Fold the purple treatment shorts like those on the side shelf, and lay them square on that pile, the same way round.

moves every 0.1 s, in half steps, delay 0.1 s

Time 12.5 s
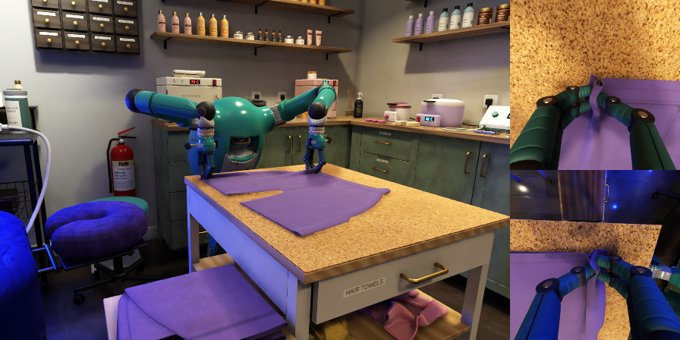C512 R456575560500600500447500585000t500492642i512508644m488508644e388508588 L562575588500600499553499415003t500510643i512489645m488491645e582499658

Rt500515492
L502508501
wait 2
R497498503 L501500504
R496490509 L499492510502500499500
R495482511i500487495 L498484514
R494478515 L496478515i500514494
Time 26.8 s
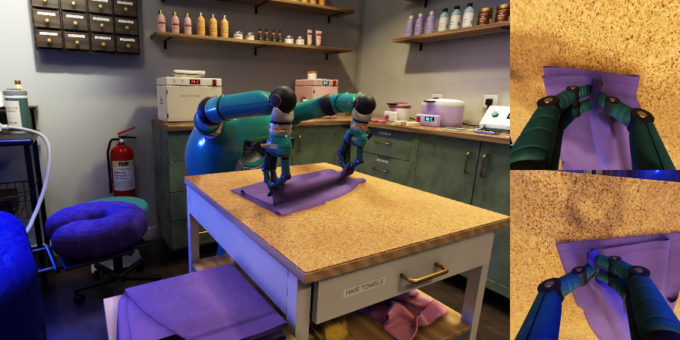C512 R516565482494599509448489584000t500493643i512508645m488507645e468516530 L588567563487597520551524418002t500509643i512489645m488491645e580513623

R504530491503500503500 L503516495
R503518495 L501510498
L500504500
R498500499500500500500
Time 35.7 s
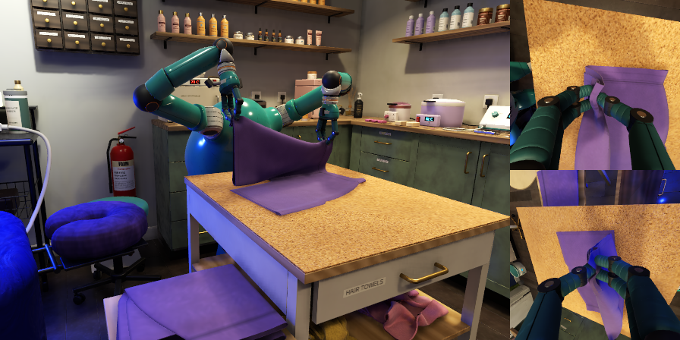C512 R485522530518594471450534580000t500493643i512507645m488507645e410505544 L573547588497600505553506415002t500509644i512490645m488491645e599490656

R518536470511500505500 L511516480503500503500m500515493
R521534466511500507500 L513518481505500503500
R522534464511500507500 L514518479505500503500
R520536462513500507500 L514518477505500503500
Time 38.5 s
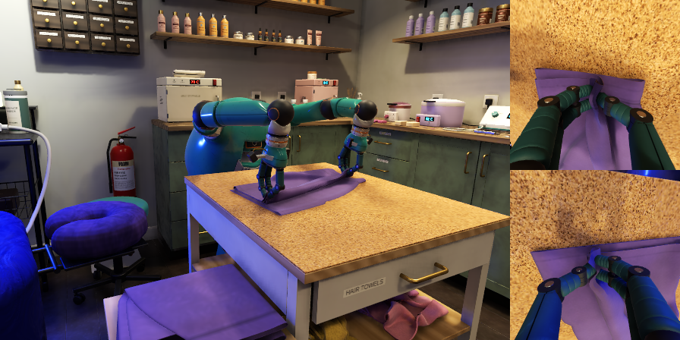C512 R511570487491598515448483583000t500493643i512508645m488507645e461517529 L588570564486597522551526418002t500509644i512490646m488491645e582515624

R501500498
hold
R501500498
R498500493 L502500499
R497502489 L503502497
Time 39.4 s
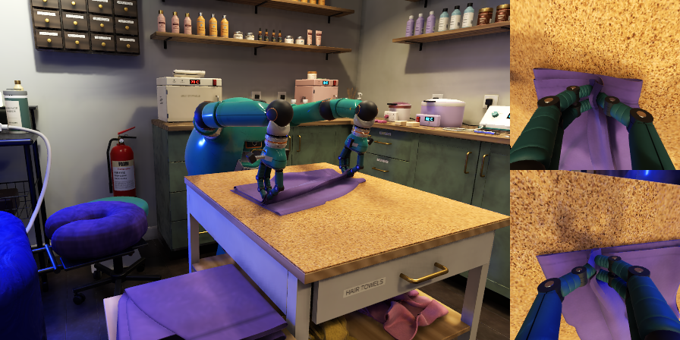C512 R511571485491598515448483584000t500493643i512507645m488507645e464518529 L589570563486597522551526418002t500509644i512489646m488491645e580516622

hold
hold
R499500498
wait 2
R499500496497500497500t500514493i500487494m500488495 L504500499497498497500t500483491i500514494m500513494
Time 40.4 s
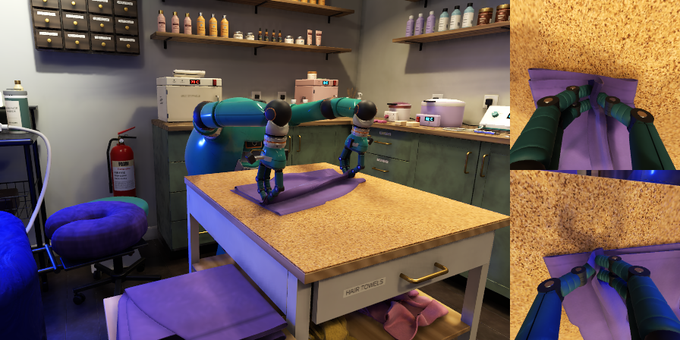C512 R511570483494599510448488585004t500490644i512510646m488511646e460517529 L590570562490598517552520417007t500512644i512488646m488489645e585513626

R503500495491500494500t500492502i500506501m500506501 L503498497489500495500i500493501m500492501
R503500497491500494500t500493500i500507500m500507500 L501498496489500495500t500507500i500494500m500493500
R501498496493500496500 L501498496489500493500t500502500
R503498497493500496500t500496500i500505500m500505500 L503498497491500494500t500503500i500496500m500496500
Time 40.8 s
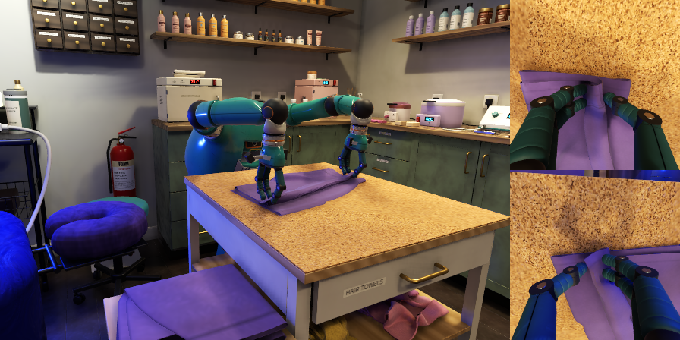C512 R511570482498600504448496585024t500479645i512519647m488520647e456517529 L590570561494599509553511416026t500523646i512480647m488479647e589510630

R503498495491500494500t500497500i500504500m500504500 L503498497491500496500t500503500i500496500m500496500
R502498494491500494500t500496500i500505500m500505500 L503498497489500495500t500504500i500496500m500496500
R501498496491500496500t500496500 L501498496489500495500t500503500i500497500m500497500
R501500496491500496500t500495500i500504500m500504500 L503498497491500494500t500504500i500496500m500496500
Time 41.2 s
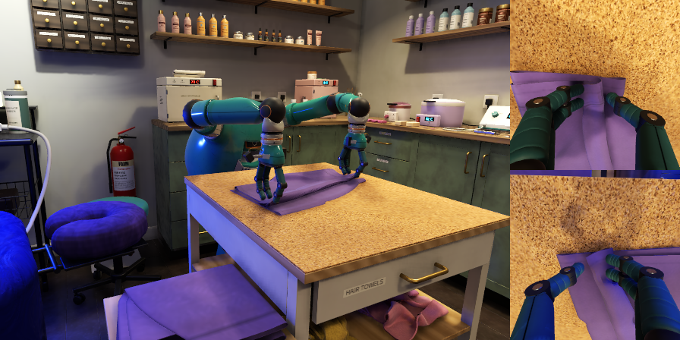C512 R512570481501600498448502585032t500475645i512524647m488524647e453517529 L591570560498600503553503415033t500526646i512476647m488476647e591509633

R503500497493500494500t500496500i500504500m500504500 L503500495491500494500i500496500
R503498495493500494500t500496500i500504500m500504500 L503500495489500495500t500504500i500495500m500496500e510486517
R502498494491500496500t500496500i500504500m500504500 L503500497489500495500t500503500m500497500
R503498497491500496500t500496500i500504500m500504500 L501498496489500495500t500504500i500496500m500496500
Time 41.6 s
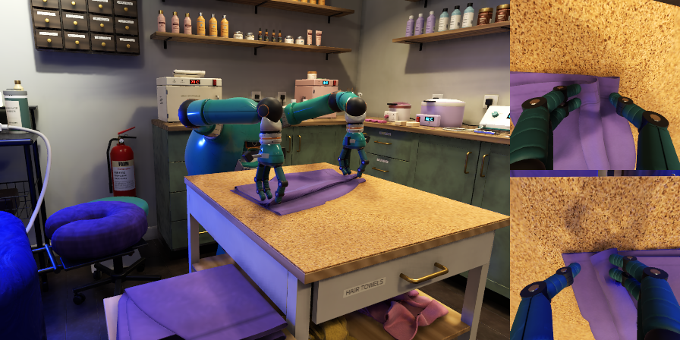C512 R513570479505599492448510585043t500469645i512529647m488529647e449516529 L592570559503600494553493416043t500530646i512470647m488471647e594506637

R503498497491500496500t500496500i500504500m500504500 L503498497491500494500m500496500
R502498494491500494500t500496500i500504500m500504500 L503498497491500494500t500505500i500496500m500495500
R502500494493498494500t500496500i500504500m500504500 L501500496489500495500
R503500497493500496500t500496500i500504500m500504500 L503500497489500495500t500505500i500495500m500496500
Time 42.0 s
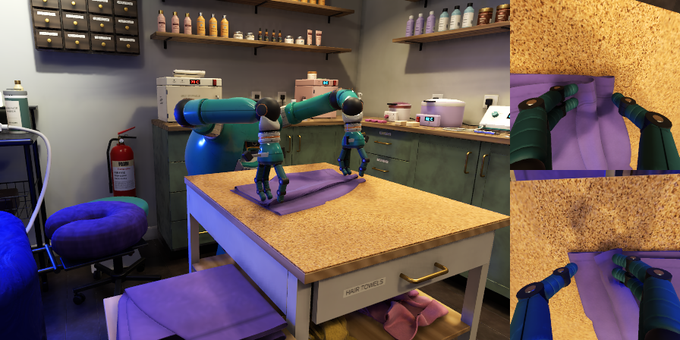C512 R513569478509598485448518584052t500465645i512534647m488534647e446516529 L592569558508599487553485416052t500535646i512467647m488466647e595504640

R503498497491500496500t500496500i500504500m500504500 L503500497491500494500m500497500
R501498496491500496500t500496500i500504500m500504500 L503498495491500494500t500504500i500495500m500496500
R502500494493500494500 L501498496491500496500
L501500498493500496500
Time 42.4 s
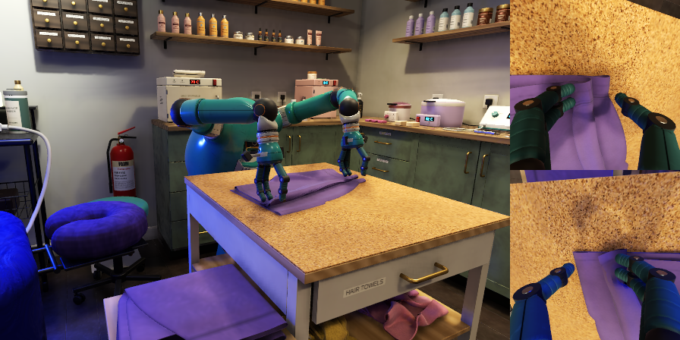C512 R514569477513597479449524582061t500460645i512538647m488538647e443516529 L593569557512597480552477418061t500539646i512462647m488462647e597503642

R501500498498500499500
hold
hold
R503490511498500499500 L494490500
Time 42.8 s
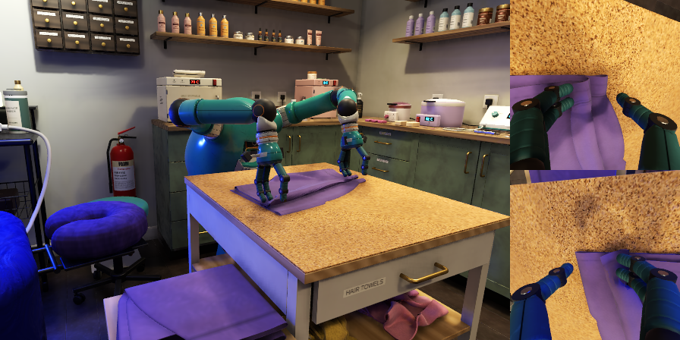C512 R514569477514597478449526582063t500459645i512539647m488539647e443516529 L593569557514597478552474418063t500540646i512461647m488461647e597503642

R506480522e493484504 L485480500498500499500
R510478532499500498500 L476478498497502497500
R517484538497500497500 L470486494497502497500
R524492544 L462492488496500499500
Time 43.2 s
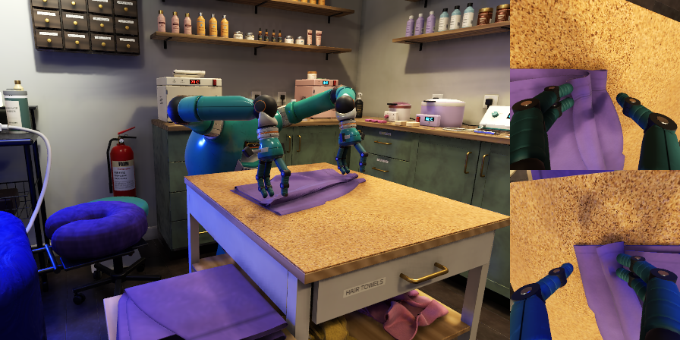C512 R516566482515596476450528582063t500459645i512539647m488539647e440513530 L590566556515596477551472418063t500540646i512461647m488461647e596500642

R528498549498500499500 L458496485496500499500
R531500554496498499500 L455500484
R531502554497500497500 L455502484497500497500
R529502553497500497500 L455500484
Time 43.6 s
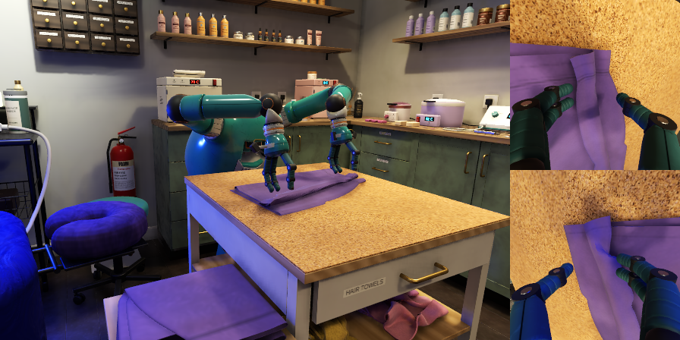C512 R521565491515595474449530581063t500459645i512539647m488539647e441513530 L582565553515596475550470419063t500540646i512461647m488461647e593500639

R530502551 L457500484496500499500
R526506548499500498500 L460506485496500499500
R524510542499500498500 L466512487
R519514536e511496499 L474514489499500498500e481498485
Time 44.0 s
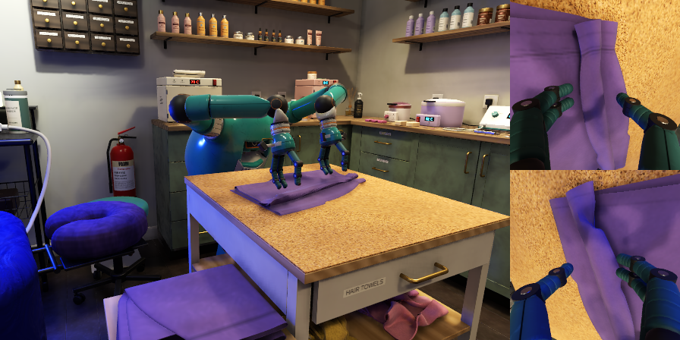C512 R527566503517594472450533580063t500459645i512539647m488539647e443513530 L572566550517595472550467420063t500540646i512461647m488461647e589499635

R515514529498500499500 L479514492
R508508517 L487508494498500499500
R503502505 L496504499
hold
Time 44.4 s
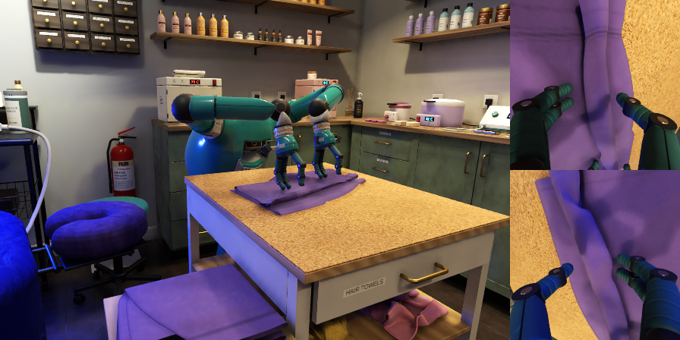C512 R530568509518594471450534580063t500459645i512539647m488539647e445512530 L568568548518594471550466420063t500540646i512461647m488461647e586499632

hold
R500500500
R500504500 L500502500
R500506500 L500506500
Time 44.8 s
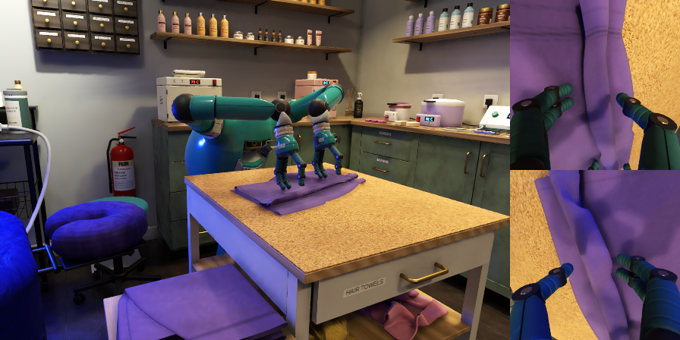C512 R530568509518594471450534580063t500459645i512539647m488539647e445512530 L568568548518594471550466420063t500540646i512461647m488461647e586499633

R500506500 L500508500
R500506500 L500508500
R500508500 L500506500
R500508500 L500506500
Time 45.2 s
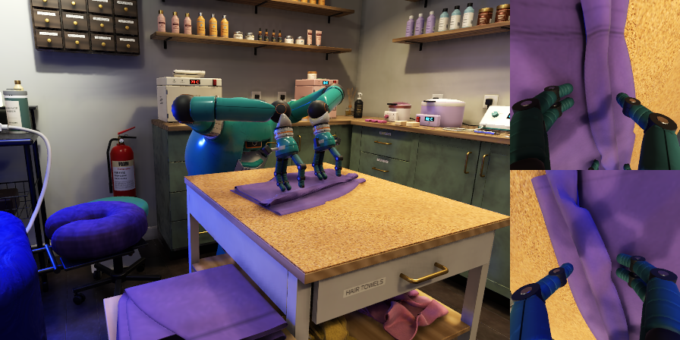C512 R530570509518594471450534580063t500459645i512539647m488539647e445513530 L568570548518594471550466420063t500540646i512461647m488461647e586500632

R500508500 L500506500
R500508500 L500508500
R500506500 L500508500
R500506500 L500508500
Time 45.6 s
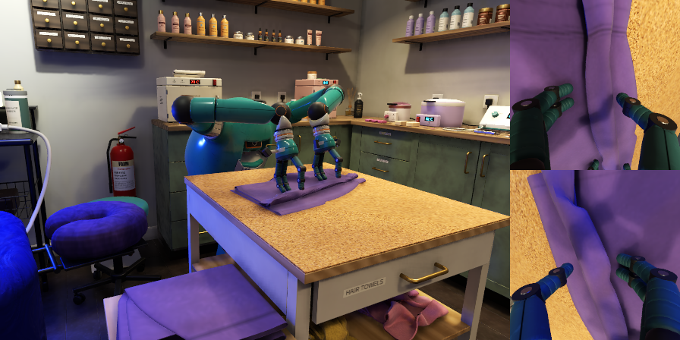C512 R530571509518594471450534580063t500459645i512539647m488539647e445513530 L568571548518594471550466420063t500540646i512461647m488461647e586500632

R500500500i500501500m500501500 L500500500m500499500
hold
hold
Ri500502500 Lm500498500
Rm500502500
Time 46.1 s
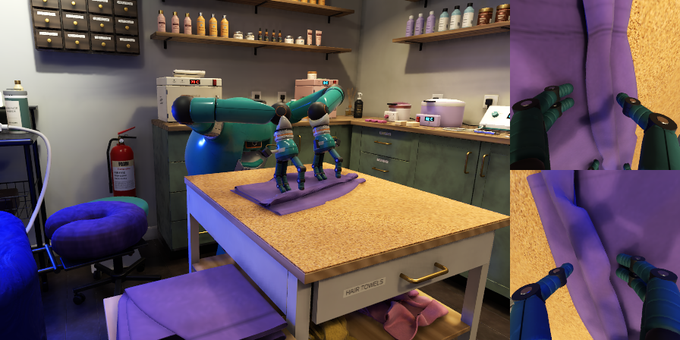C512 R530571509518594471450534580063t500459645i512539646m488539646e445513530 L568571548518594471550466420063t500540646i512461646m488461647e586501632

Li500499500
R501498498 L501498498
R503494497 L503496495
R506492493 L504494493
R509496490 L509496490
R511500489i500499500m500499500 L512498487m500501500
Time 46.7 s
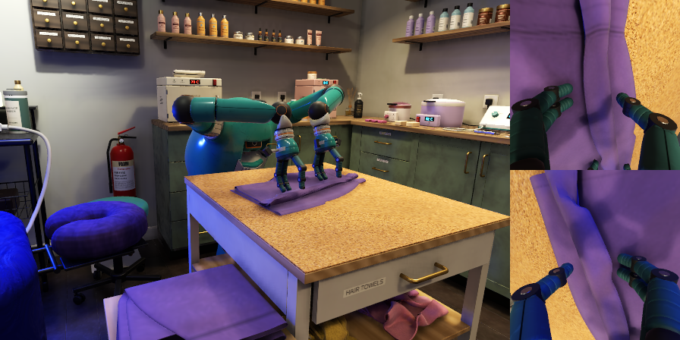C512 R531570508518594471450534580064t500459645i512540646m488540646e446513530 L569570547518594471550466420064t500540646i512460646m488460647e586501632

R514500487 L514500485
R514500485 L514500485
R515500483 L517500484
R517500484 L517500484
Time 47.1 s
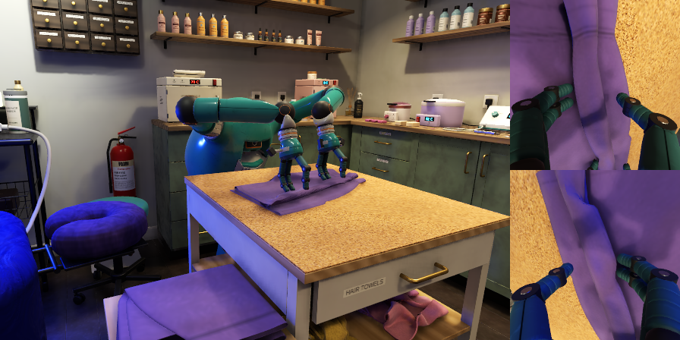C512 R534570505518594471450534580064t500459645i512540647m488540646e449514529 L572570544518594471550466420063t500540646i512460646m488460647e585503630

R517500482 L517500482
R517500482 L518500480
R517500482 L520500480
R519500482 L520500480
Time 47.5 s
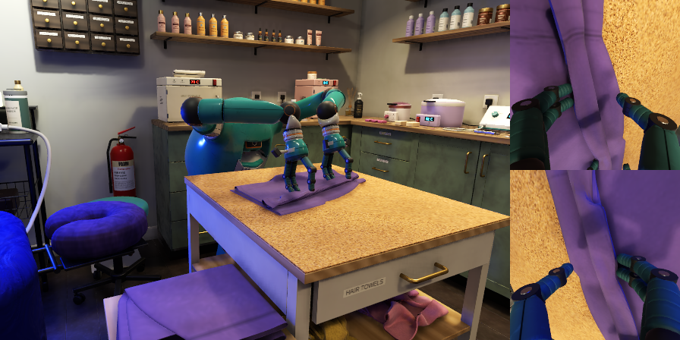C512 R537570501518594471450534580064t500459645i512540647m488540646e453515529 L575570540518594471550466420063t500540646i512460646m488460647e584505629

R518500480 L520500480
R518500480 L518500478
R520500480 L520500478
R520500480 L520500480
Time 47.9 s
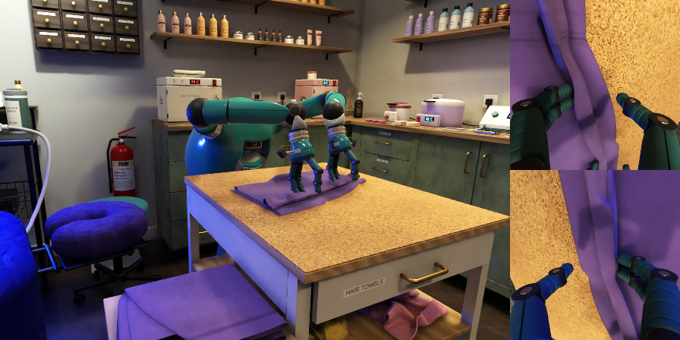C512 R542570497518594471450534580064t500459645i512540647m488540646e459516529 L580570535518594471550466420063t500540646i512460646m488460647e581508625

R520500480 L520500480
R518500480 L520500480
R517498482 L518500480
R517498482 L518498480
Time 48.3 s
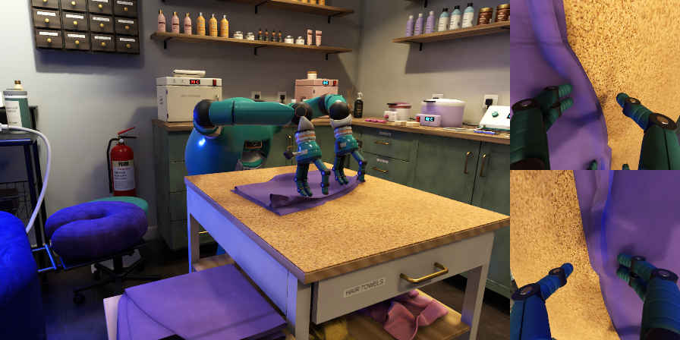C512 R546570492518594471450534580064t500459645i512540647m488540646e464517529 L584570531518594471550466420063t500540646i512460646m488460647e578511622

R517498482 L517498482
R517498484 L517500482
R517498484 L515500483
R514500485 L512500485
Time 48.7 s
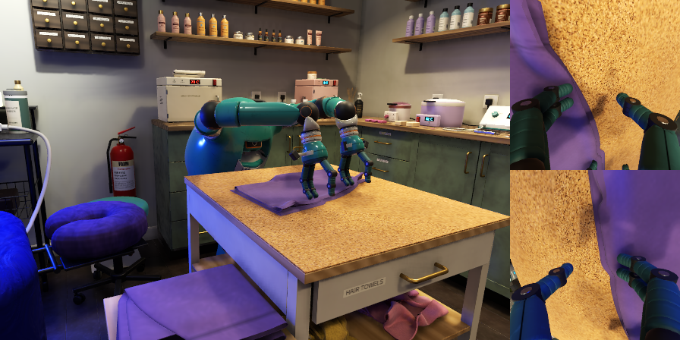C512 R550570489518594471450534580064t500459645i512540647m488540646e469517530 L588570527518594471550466420063t500540646i512460646m488460647e572515618

R512500487 L514498485
R511498489 L514498485
R511498489 L511500489e429532471
R509500490 L505502497e432530476
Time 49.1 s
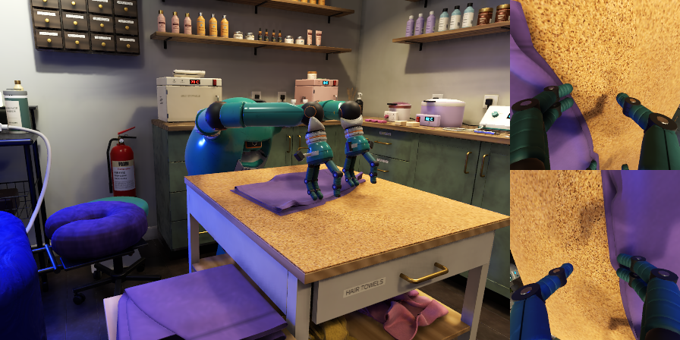C512 R552569486518594471450534580064t500459645i512540647m488540646e473518531 L591569524518594471550466420063t500540646i512460646m488460647e561521613

L502502501
L502500501
hold
hold
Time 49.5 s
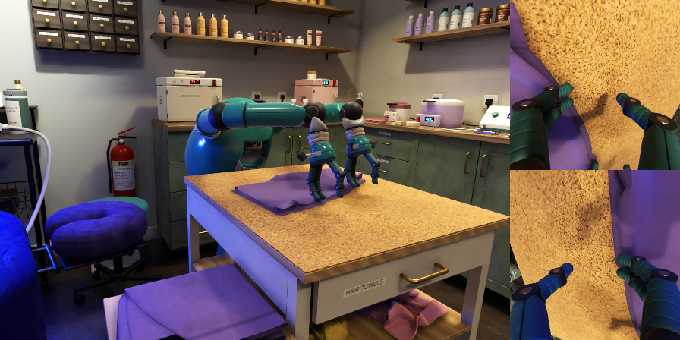C512 R553569485518594471450534580064t500459645i512540647m488540646e474518531 L592570524518594471549466420063t500540646i512460646m488460647e556523611

R494486500 L500484500e530480510
R490472499 L501468504e564454523
R485464500501500498500 L502460515500498500500e576446535
R477466502 L500466523
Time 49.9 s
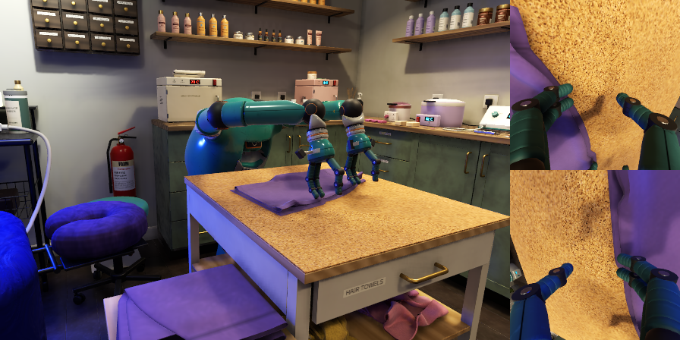C512 R552567485518594471450534580064t500459645i512540647m488540646e473517531 L592566524518594471549465420063t500540646i512460646m488460647e562518613

R460478502 L497478534
R449490499e446488494 L498490547
R442498501e439490494 L500496556
R437498502e437492496 L497498559
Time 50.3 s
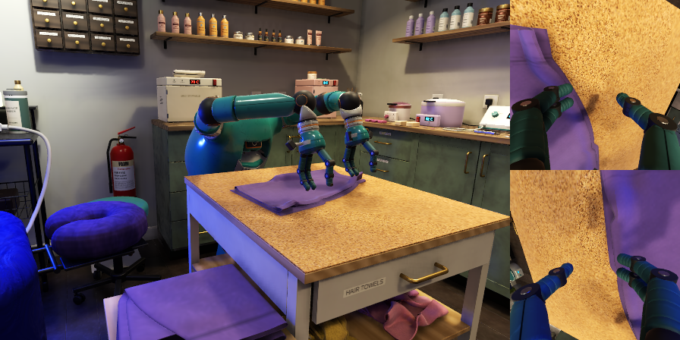C512 R543561485519594471451535580064t500459645i512540647m488540646e461513530 L591561533519594471550465421063t500540646i512460646m488460647e582506626

R434498501 L494498561
R434498501 L496498561
R437498502 L497498559
R440498501 L498498555
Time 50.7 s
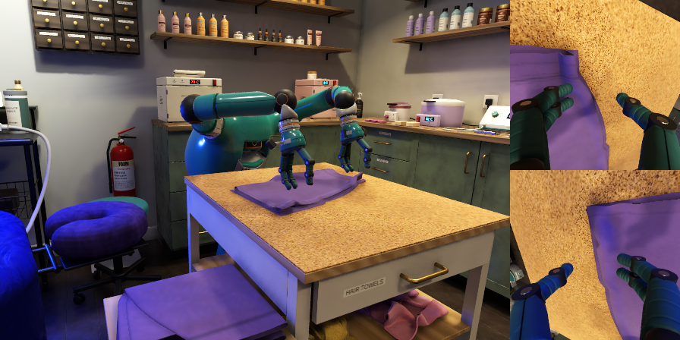C512 R530561485519594471451535580064t500459645i512540647m488540646e450513529 L591561545519594471550465421063t500540646i512460646m488460647e590501636

R446504502 L499504551
R450510503 L498510547
R457512505 L497512541500500500500
R464510503 L499510535
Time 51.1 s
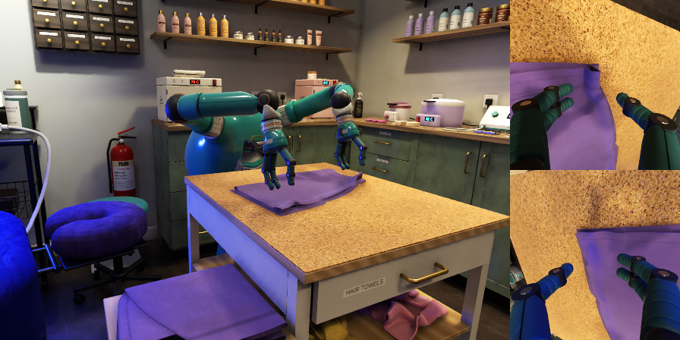C512 R517562486519594471451535580064t500459645i512540647m488540646e436513531 L590562557518594471550466421063t500540646i512460646m488460647e598498647

R479506501 L501506521
hold
hold
R500500500
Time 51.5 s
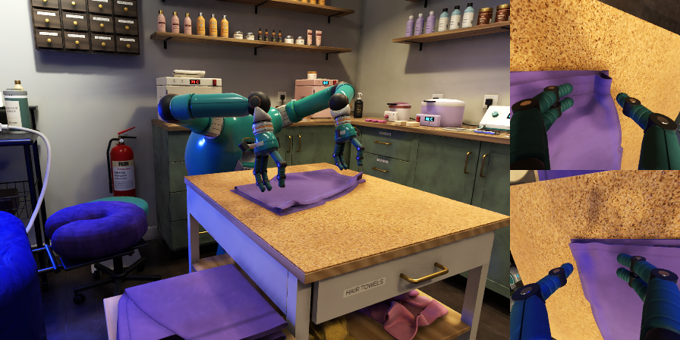C512 R513563486519594471451535580064t500459645i512540647m488540646e434513532 L590563561519594471550465421063t500540646i512460646m488460647e599497649

R500498500499498502500 L498498501
R499490502498486506500 L499492502
R501482502497474510500 L500482500502502501500
R503478505497468512500 L499478502
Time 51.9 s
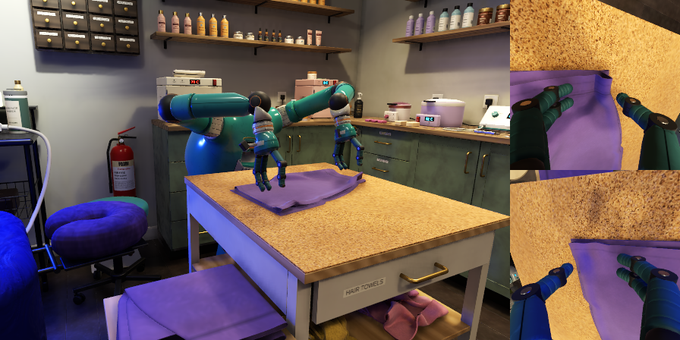C512 R513562486518594471446534577064t500459645i512540647m488540646e434513532 L590562561518594471550466421063t500540646i512460646m488460647e599497649

R506478508496466514500 L499478502501500502500
R508478510496466514500 L501478504
R510478511499466512500i500501500 L501478504t500501500
R509480513499466512500 L500480506502498501500
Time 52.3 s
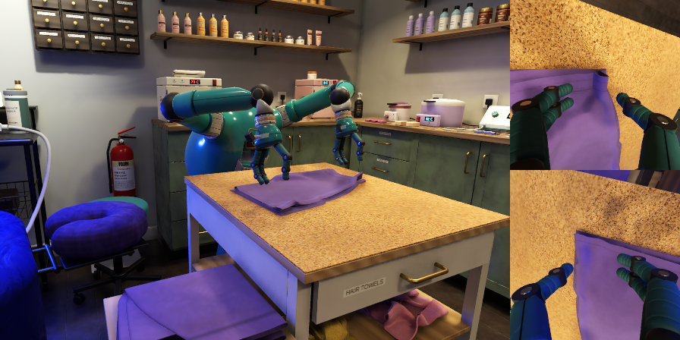C512 R515557488516595474424529558064t500459645i512540647m488540646e437511531 L590557562517594472550467420063t500540646i512460646m488460647e599495650

R510482515497466512500e510490501 L502482507
R514482518497466510500e512486501 L502482507503498503500
R515484521499466510500 L502484509
R515484523497466512500 L502484509503498503500
